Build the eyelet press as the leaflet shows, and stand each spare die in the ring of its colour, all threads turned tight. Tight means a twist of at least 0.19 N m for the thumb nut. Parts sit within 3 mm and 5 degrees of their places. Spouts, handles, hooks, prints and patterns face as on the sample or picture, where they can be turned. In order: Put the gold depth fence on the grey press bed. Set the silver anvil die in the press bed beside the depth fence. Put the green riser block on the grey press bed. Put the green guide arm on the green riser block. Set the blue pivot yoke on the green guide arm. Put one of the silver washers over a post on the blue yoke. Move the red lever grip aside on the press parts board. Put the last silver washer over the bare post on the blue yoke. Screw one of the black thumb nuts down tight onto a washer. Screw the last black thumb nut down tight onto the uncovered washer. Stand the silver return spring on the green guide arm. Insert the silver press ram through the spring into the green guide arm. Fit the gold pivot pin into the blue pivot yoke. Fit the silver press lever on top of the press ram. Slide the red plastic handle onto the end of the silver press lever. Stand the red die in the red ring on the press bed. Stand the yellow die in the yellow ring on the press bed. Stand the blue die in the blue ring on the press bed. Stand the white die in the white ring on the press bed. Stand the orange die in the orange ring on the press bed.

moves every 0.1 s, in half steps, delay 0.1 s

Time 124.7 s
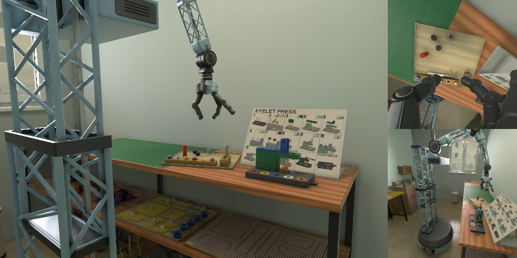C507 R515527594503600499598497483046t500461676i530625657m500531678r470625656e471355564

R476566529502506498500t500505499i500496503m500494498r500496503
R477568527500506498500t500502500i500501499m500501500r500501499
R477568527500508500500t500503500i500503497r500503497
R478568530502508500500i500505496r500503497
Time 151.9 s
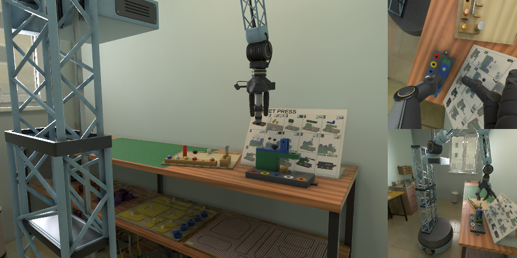C507 R563522539501600501523499597042t500466676i530623659m500532678r470625657e531345508

R424480600500496502500
R423492604500496500500
R421500607500496500500
R419500607502496500500
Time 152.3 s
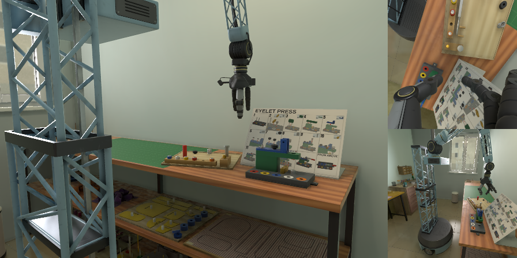C507 R549519558500600501521499598042t500466676i530623659m500532678r470625657e522343519

R419500603502496500500
R421500603502496500500
R421500605502496500500
R421504603502496500500
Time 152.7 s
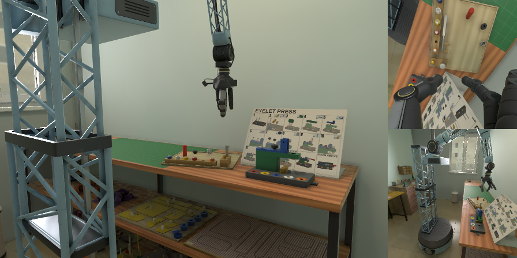C507 R532519580500600502518498598042t500466676i530623659m500532678r470625657e510344535

R426512600502496500500
R428526594502496500500
R438550583502494500500
R445576572
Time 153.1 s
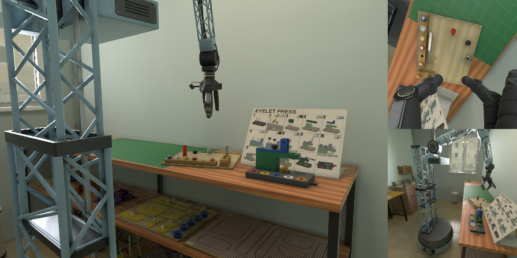C507 R515525603500600502514498599042t500466676i530623659m500532678r470625657e496353551

R452598563502496500500
R457610557502496498500
R459616554502496498500
R460612550504496498500
